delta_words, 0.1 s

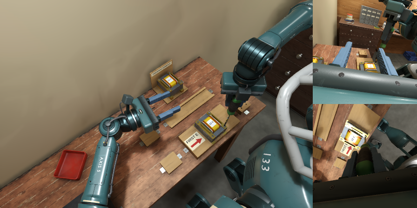R 200 556 352, 0 100 1, 99 0 -13, 29. L 0 541 356, 89 4 46, 46 0 -89, 56. Base. Camera 787, -8 84 54, 100 9 0

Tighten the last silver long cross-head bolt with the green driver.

R left 3 near 1 ccw 28 close 28 L right 0 B500500500
